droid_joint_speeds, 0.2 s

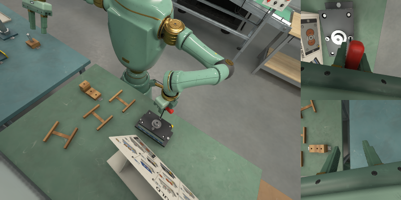R joints 102 64 -65 123 -132 116 9, 464 -273 311, 46 8 -88, 18 -98 0, 51. L joints 85 81 -69 116 -130 122 -113, 392 410 181, 0 1 -100, -96 27 0, 20. Torso joints 322. Base. Camera 772 482 798, -52 -20 -83, -54 83 14

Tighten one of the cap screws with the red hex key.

[0.00, 0.00, 0.00, 0.00, 0.00, 0.00, 0.00, 0.54, 0.08, 0.03, -0.09, 0.00, 0.05, -0.01, -2.11, 1.00, 0.000, 0.000, 0.000, 0.00]
